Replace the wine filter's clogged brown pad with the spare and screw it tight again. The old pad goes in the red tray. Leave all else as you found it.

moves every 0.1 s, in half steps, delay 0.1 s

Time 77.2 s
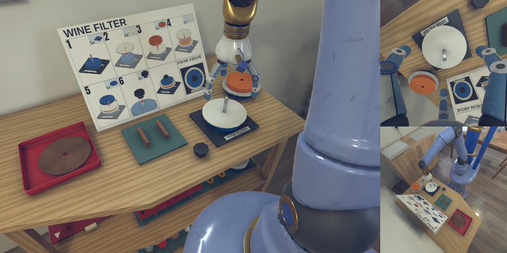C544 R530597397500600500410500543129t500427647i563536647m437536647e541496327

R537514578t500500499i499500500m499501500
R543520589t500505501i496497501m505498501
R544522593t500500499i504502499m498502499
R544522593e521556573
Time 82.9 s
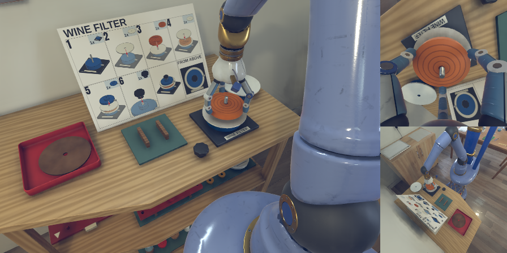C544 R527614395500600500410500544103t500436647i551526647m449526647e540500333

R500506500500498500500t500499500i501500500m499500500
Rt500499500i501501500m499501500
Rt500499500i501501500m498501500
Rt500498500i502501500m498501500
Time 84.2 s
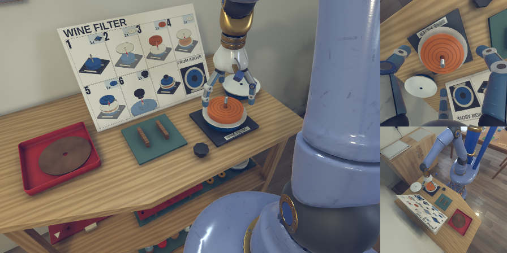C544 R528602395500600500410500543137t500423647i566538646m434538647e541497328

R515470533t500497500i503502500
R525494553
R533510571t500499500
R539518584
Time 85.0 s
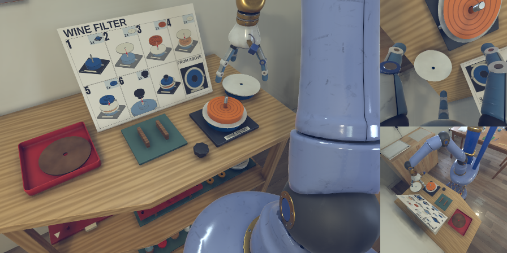C544 R542602425500600499410501544142t500418647i571541646m429541647e545511349

R532540569
R524554549
R513554527
R506544511
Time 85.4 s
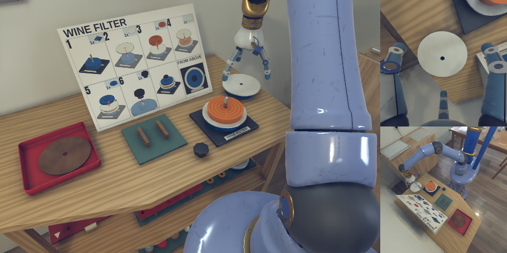C544 R548612436500600499410501544142t500418647i571541646m429541647e547523359

R501526504
hold
hold
hold
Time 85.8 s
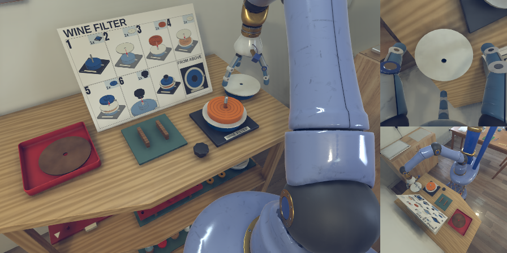C544 R548616437500600500410500544142t500418647i571541646m429541647e547524360

hold
hold
R498518501
R498534501
R500540500
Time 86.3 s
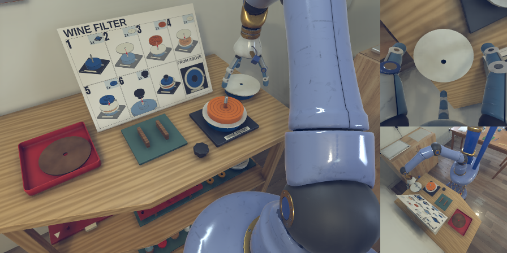C544 R548619437500600500410500544142t500418647i571541646m429541647e547525361

R500536500t500503500i497498500m503498500
R500524500t500509500i492495500m507496500
R500510500t500512500i489494500m510494500
R500502500t500509500i497498500m506496500
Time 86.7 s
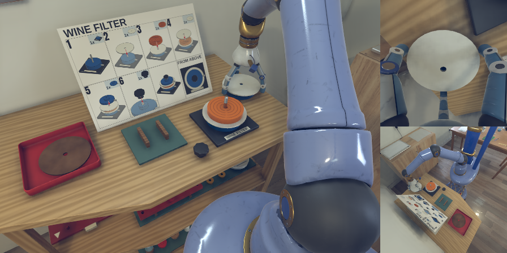C544 R548625437500600500410500544135t500424647i565537647m435538647e547527363

Rt500501501i496498502m504498502
R500500500t500505502i489493503m510494503
Rt500509503i483490504m515491504
R500496500t500510502i485492502
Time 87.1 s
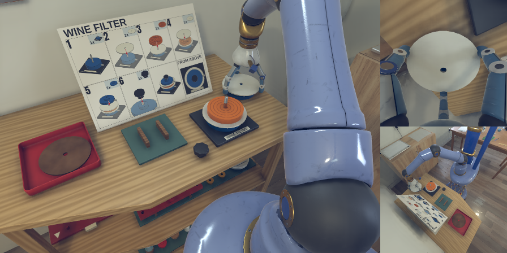C544 R548625437500600500410500544128t500427647i561535648m438535648e547528363

R500478500i487492502
R499456498t500510502m514493502
R499434496
R496420489
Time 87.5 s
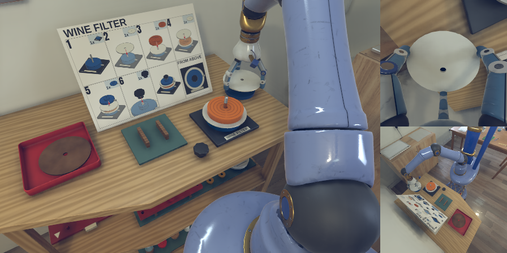C544 R548616436500600500410500544127t500427648i561535648m438535648e547524360

R485424467
R474436445
R465456423
R458472406
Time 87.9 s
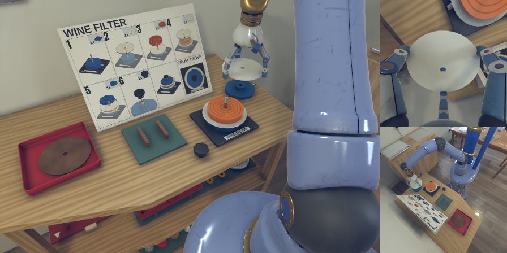C544 R543603426500600501410500544127t500427648i562535648m439535648e545511349

R454478399
R454480399
R457482403m512492502
R462486411
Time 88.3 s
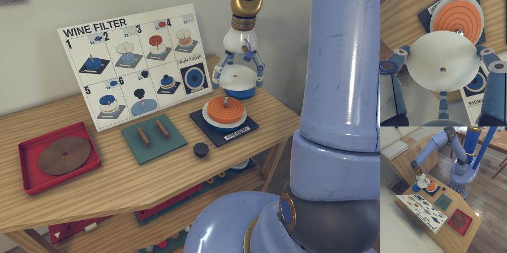C544 R533598404500600501410500544127t500427648i562535648m438535648e542498331

R471500436
R481518460
R490534482
R496538493
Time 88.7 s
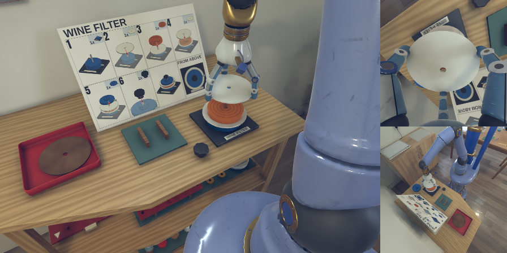C544 R528601394500600501410500544127t500427648i561535648m438535648e541496326

R499526498
hold
R500500500
hold
hold
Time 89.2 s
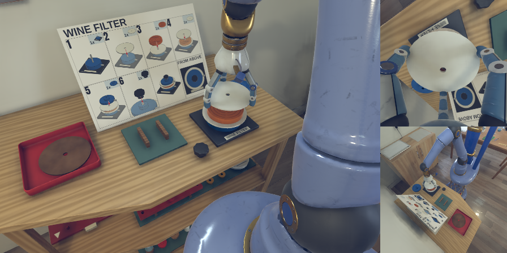C544 R528604394500600500410500544127t500427648i561535648m438535648e541497327

R498500501
R498504501
R498510501
R500518500
R500528500
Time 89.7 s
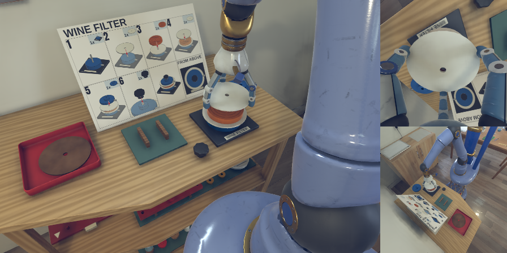C544 R528606394500600500410500544127t500427648i561535648m438535648e540497329

R500534500i488491502
R500538500
R500536500t500508502i491494502m510495502
R500522500t500503501i497498501m503498501
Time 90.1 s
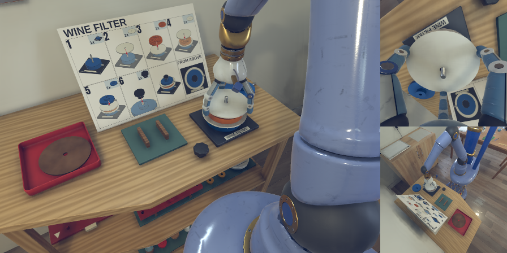C544 R528614394500600500410500544127t500427648i562534648m438535648e540500333

R500508500500498500500t500499500i500501500m499500500
Rt500499500i501501500m499501500
Rt500499500i501501500m498501500
Rt500498500i502501500
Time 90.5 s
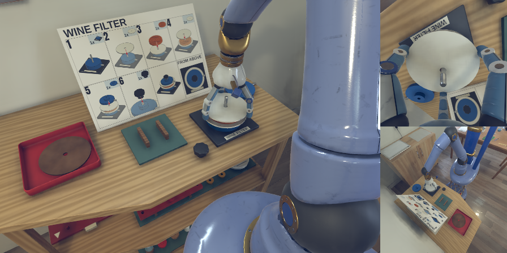C544 R528616394500600500410500543133t500424647i564536647m435536648e540500334

Rt500495500i505503500m495503500
Ri505503500
R500496500i504503500m496503500
R500482500t500499499m498502499
R500464500t500502499i499500499m501500499
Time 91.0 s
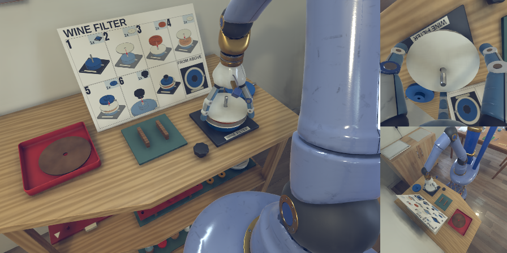C544 R528614394500600500410500543142t500419647i570540647m430540647e540499333

R500440500t500508499i493496499m506497499
R500424500t500513500i491495500m510495500
R504430505t500511500i490494500m510495500
R507446515t500508500i490494500m510494500
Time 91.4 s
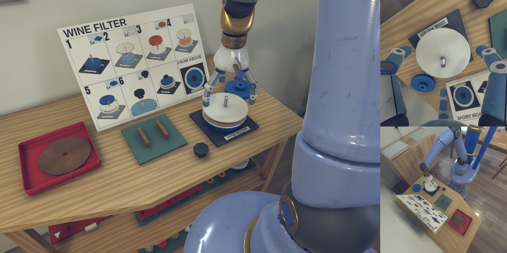C544 R528602395500600500410500543126t500430647i562536647m438536647e541496327

R516472537t500505500i490494500m509494500
R526496555500500500500t500504500i490495500m510494500
R534512575t500505500i490494500m510494500
R537518585t500507500i490494500m510495500
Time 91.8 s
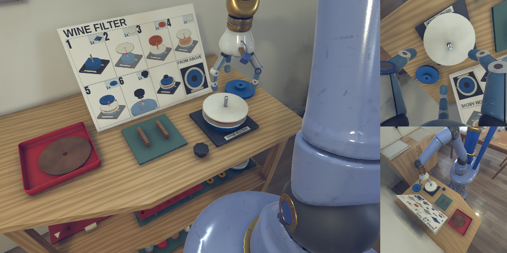C544 R533598406500600500410500543100t500438647i548528647m452528647e542500333

R541520590t500508500i490494500m510494500
R543522591t500509500i490494500m510494500
R543524589503502501500t500509500i490494500m510494500
R539528584t500508500i495498500m505497500
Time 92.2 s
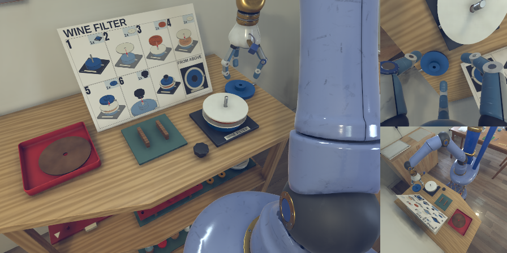C544 R542602425500600499410500544074t500449647i536521647m463521647e545511349

R530542568t500509500i496498500m505497500
R521556548t500512500
R512554525t500503500i494496499m506497499
R506542511t500501500i499499500m501500500
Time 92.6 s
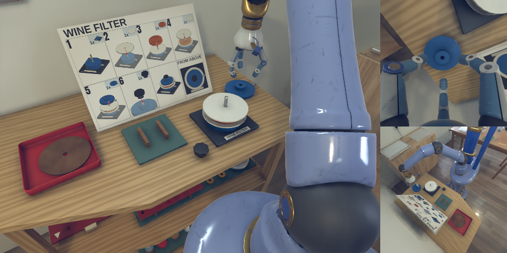C544 R548613436500600499410500544060t500460647i532519647m468518647e547523360

R501524504t500501500
Rt500504500
hold
hold
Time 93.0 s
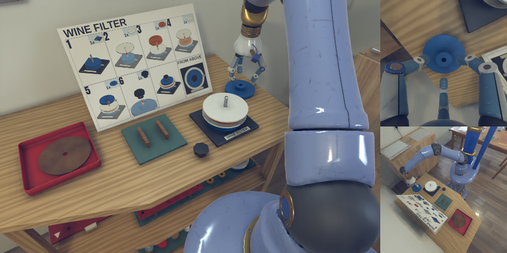C544 R548616437500600500410500544058t500462647i532518647m468519647e547524360

hold
hold
R499516498
R499532498
R500538500
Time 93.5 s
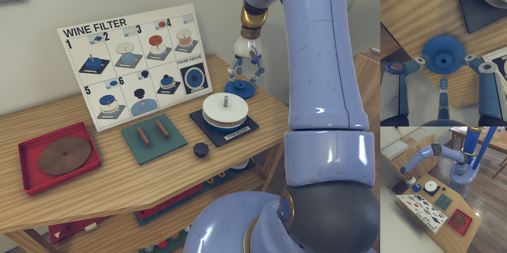C544 R548618436500600500410500544058t500462647i532518647m468519647e547524361

R500534500t500503500i497498500m503498500
R500522500t500509500i492496500m508495500
R500510500t500513500i489494500m511493500
Rt500513500i489494500m511493500
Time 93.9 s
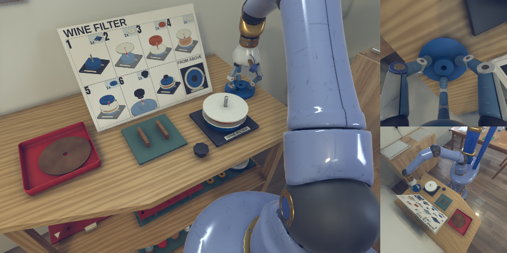C544 R548624436500600500410500544043t500471647i525515647m475515647e547527362

Rt500503499i497498499m503498499
Rt500505497i492495496m508496496
Rt500510495i486492493m514492493
Rt500513495i483490492m517491492
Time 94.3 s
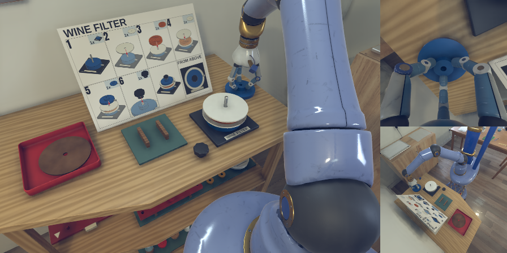C544 R548625436500600500410500544034t500475646i522512646m478512646e547527362

hold
hold
Ri484492492m516491492
hold
R500496500
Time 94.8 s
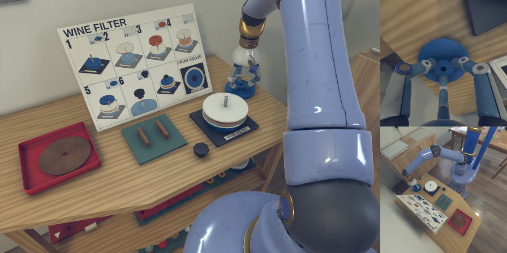C544 R548625436500600500410500544033t500476646i521512646m479512646e547527362

hold
hold
hold
R499478498
R499454498
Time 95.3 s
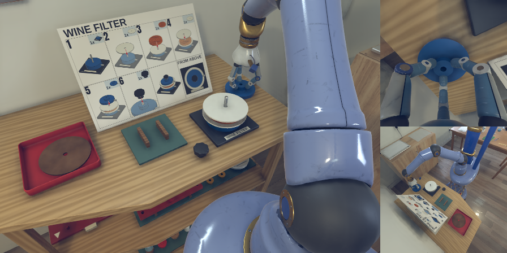C544 R548624437500600500410500544033t500476646i521512646m479512646e547527362

R499432498
R499420496t500513495i484491492m518490491
R493416483i483491492
R484424463
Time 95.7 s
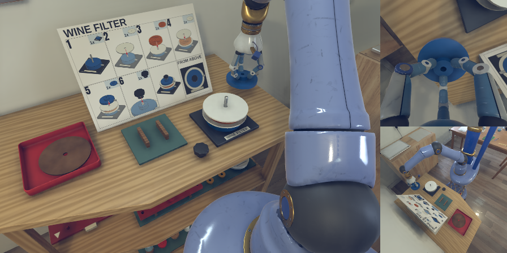C544 R547609436500600501410499544033t500476646i521512646m479512646e547519357

R473442439
R461460418m519490491
R455472405
R456478401
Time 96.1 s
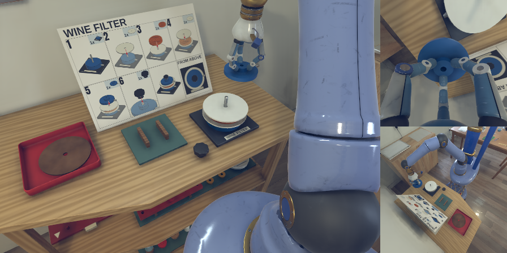C544 R540598421500600501410499544033t500476646i521512646m479512646e544505342

R457480403497500499500
R458482406
R464488419
R474498439
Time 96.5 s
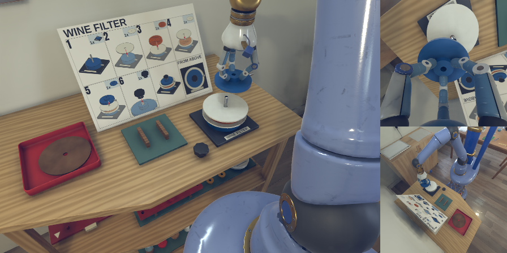C544 R531594401500600501410500544033t500476646i521512646m479512646e541496325

R485514465
R491526484
R496520495
hold
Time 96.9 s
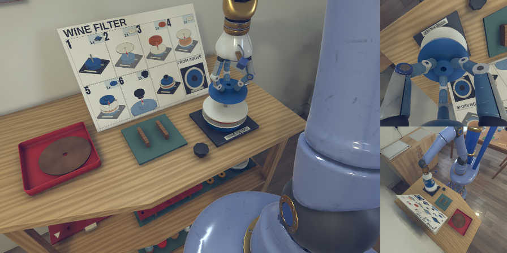C544 R528597394500600500410500544033t500476646i521512646m479512646e541495323

hold
hold
R500500500
R500502500
R500510500
